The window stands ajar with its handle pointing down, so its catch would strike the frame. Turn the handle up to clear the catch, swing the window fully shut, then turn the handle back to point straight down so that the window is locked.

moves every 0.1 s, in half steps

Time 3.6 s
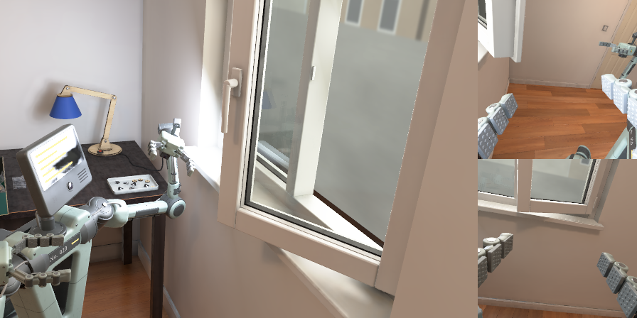C521 R424648474591507540540504408116e362728436 L462648608518514403413456477116e454723686

hold
R500496500 L500496500
R500486500e500486500 L500486500e500486500
R500472500e502472502 L500472500e500472498
R500460500e502460502 L500460500e502460498
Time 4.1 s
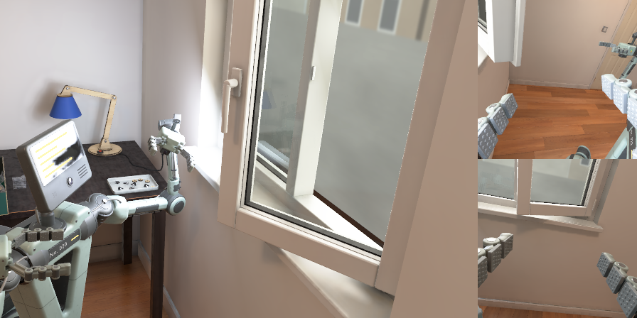C521 R424645474591507540540504408116e362724436 L462645608518514403413456478116e454719686

R500452500e498452498 L500452500e498452502
R500446500e493446497 L500446500e497444507
R498448500e495448497 L498448500e499448504
R500458500e498458498 L500458500e498458502
R502466500e500466500 L502466500e500466500
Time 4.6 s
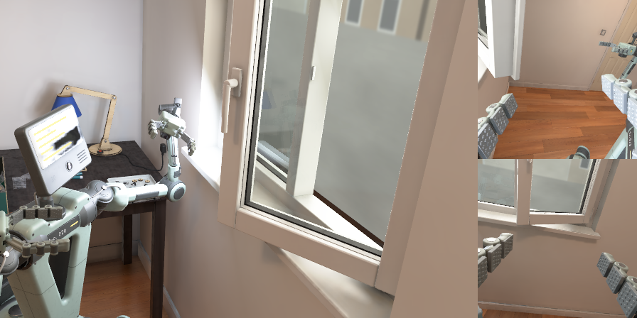C521 R424630474591507540540504408116e361711435 L462630608518514403413456477116e453705687

R500468500e502468502 L500468500e502468498
R500464500e500464500 L500462500e500464500
R500464500e502466502 L500464500e500466498
R500460500e502462500 L500462500e500462498
R500460500e500460500 L500460500e500460500
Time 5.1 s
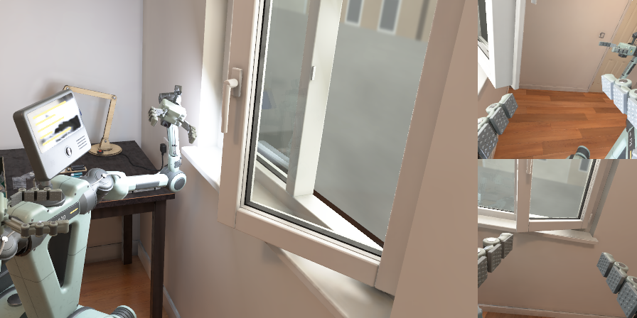C521 R424620474591507540540504408116e361700435 L462620608518514403413456477116e453695687

R500462500e500462500 L500462500e502462498
R500472500e507474503 L500472500e505474493
R500486500e509488505 L500486500e503488493
hold
hold
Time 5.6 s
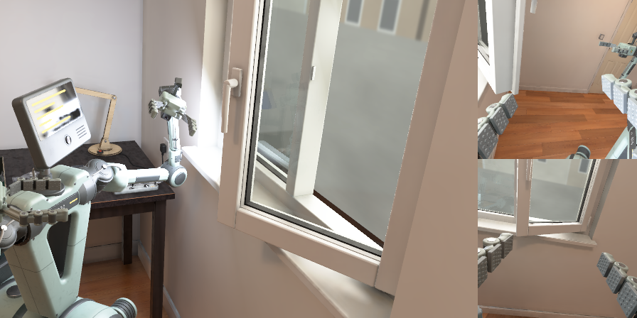C521 R424615474591507540540504408116e363695436 L462615608518514403413456477116e454690686

hold
hold
R502498502500500500493
R519490515502496498500
R536478533503492493483
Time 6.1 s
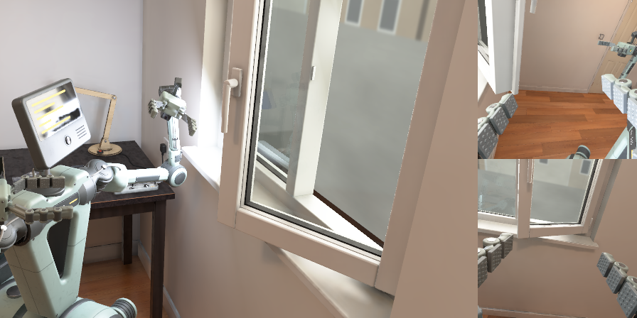C521 R427613477590505542542504409116e362694436 L462615608518514403413456477116e454689686

R552470546505488491500
R562464557505486491475
R567462560505486491500e513460490
R567460560506486489489e537464494
R567460560506486489500e561468498
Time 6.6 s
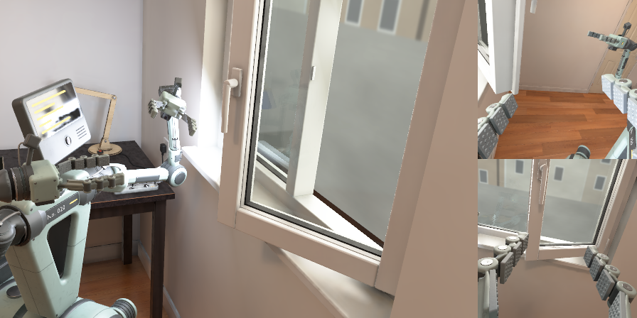C521 R444604492584497554554504416080e366684433 L462615608518514403413456477116e454689686

R567462562506486489487e582476505
R565462564506486489500
R567462562506488489500
R567462562504488489500
R567464564505488491500
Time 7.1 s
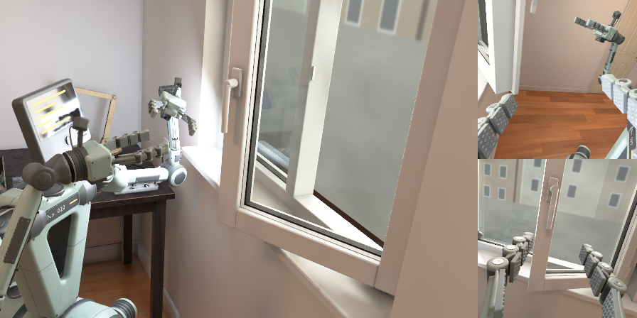C521 R463593510576487563564502423070e390677437 L462615608518514403413456477116e454689686

R567464564505488491500
R567464562505488491500
R562466559505488491500
R557470553505490491500
R548474545505494493500
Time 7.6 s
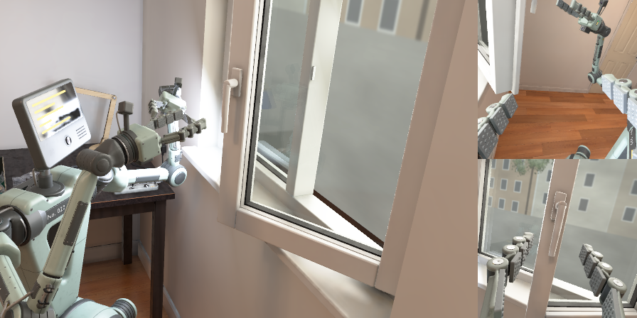C521 R480585526568480571572500431070e412672448 L462615608518514403413456477116e454689686

R536482535503496495500
R517490517
R505496503
R500498498502500500500
R500500500
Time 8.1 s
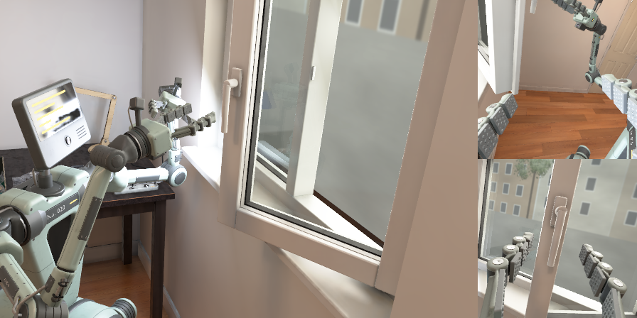C521 R483583529566477571573500432070e417670452 L462615608518514403413456477116e454689686

R503504504498500500482
R514514514495500505500
R529526528489500510471
R541534542484500515500
R546532547483500517468
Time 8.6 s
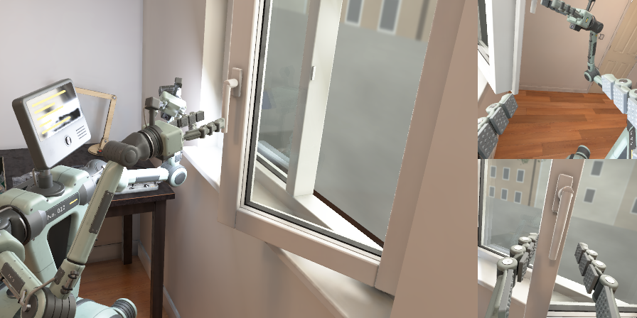C521 R491589537568490573573500432051e420667455 L462615608518514403413456477116e454689686

R544526545483500517500
R539518538484500515490
R530510532489500510500
R522506523496500503466
R512502514
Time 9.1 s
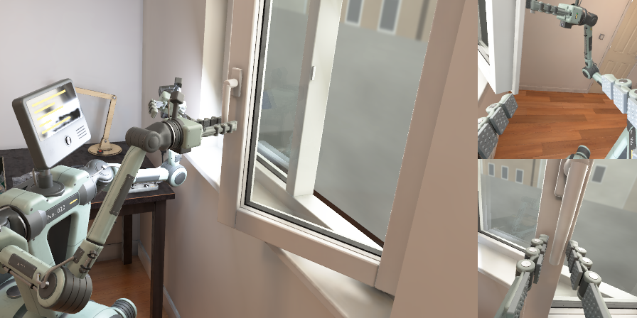C521 R499592545568504574574500432029e427659462 L462615608518514403413456477116e454689686

R507500505
hold
hold
hold
R514500490495504495500
R527498477490506487500
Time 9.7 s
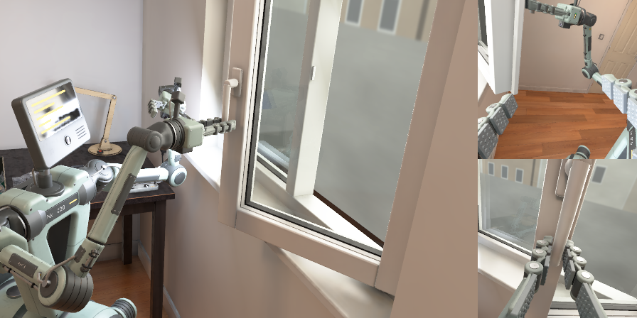C521 R500592546568504573574497432016e427659462 L461615608518514403413457478116e454689686

R541496465484506476500
R555492452481508469500
R553486451480508467500
R547482454480508467500
R543476456482506466500
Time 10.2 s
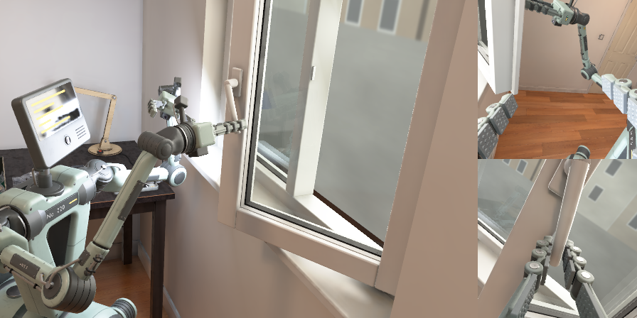C521 R507591541568499573568463436016e428661463 L461615608518514403413457478116e454689686

R542472457482506466500
R538468459484508466500
R534466462485508468500
R531462465485506468500
R529458465484506466500
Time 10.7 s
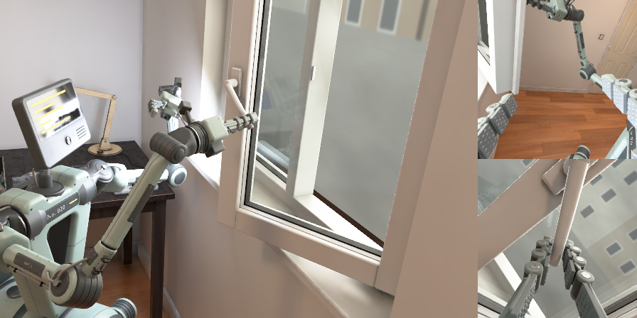C521 R513586537567494574554436446016e431661466 L461615608518514403413456478116e454689686

R525454467484506466500
R524452472484504466500
R520450474484504466500
R516448477486504466500
R513446480486504464500
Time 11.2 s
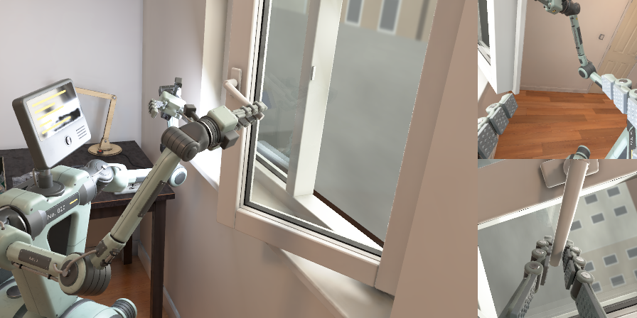C521 R518578533563489577529412464016e434657471 L462615608518514403413456477116e454689686

R509444482486504464500
R506442485486504466500
R502442489486504466500
R499444492489504467500
R495448495489502471500
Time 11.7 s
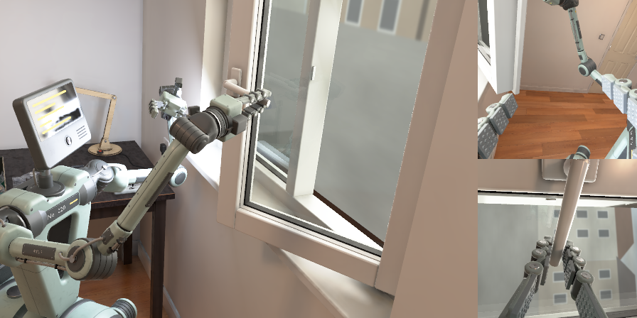C521 R520571532560487579503402481016e436650477 L462615608518514403413456477116e454689686

R493452497494502477500
R494448501497504482500
R503456516500508488500
R515470532503514495500
R536480557506522499500
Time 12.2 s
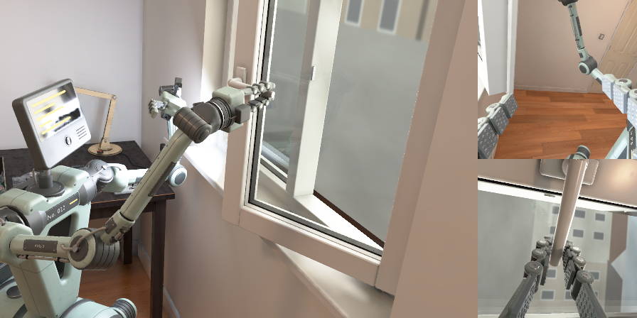C521 R522568535562487577495401487016e436646480 L462615607518514403413456477116e454689686

R552486572504528499500
R561490577502528500500e514476548
R564492570502528500500e516472558
R565496562502526500500
R564496556502526500500
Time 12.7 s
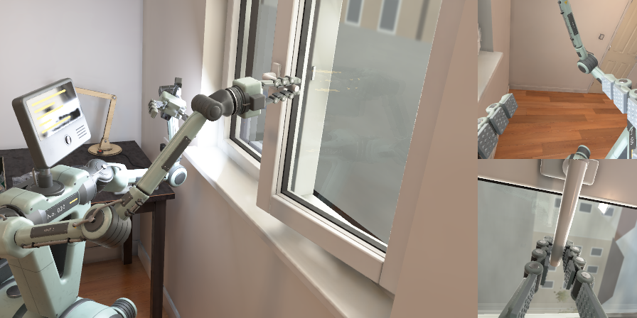C521 R541568558583487555492401490016e440639493 L462615608518514403413456477116e454689686

R558496545502522500500
R550496534504518499500
R536496522504514499500
R525496514502510500500
R517496507502506500500
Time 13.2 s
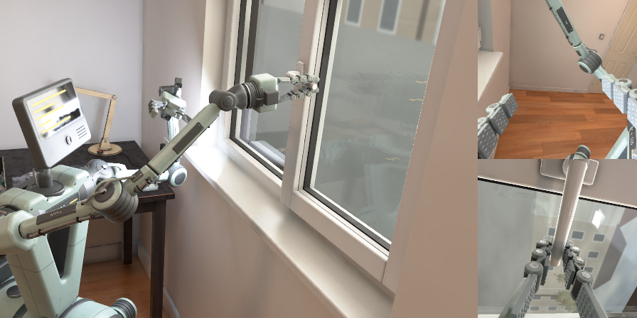C521 R552568567590487542490401491016e440632509 L462615608518514403413456477116e454689686

R513496506502506500500
R511496504
R509496503
R506496501502502500500
R504496499
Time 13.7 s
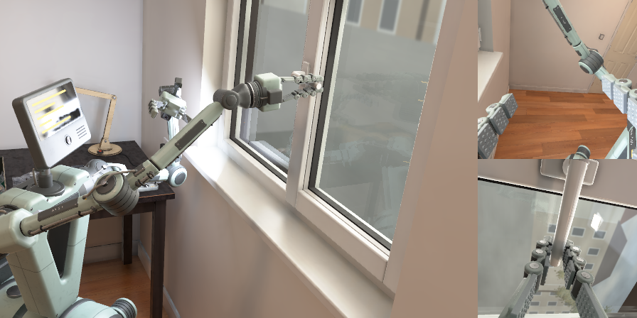C521 R555568568591486539489401491016e440630515 L462615608518514403413456477116e454689686

R504498499
R506498499
R509498503
R513500504
hold
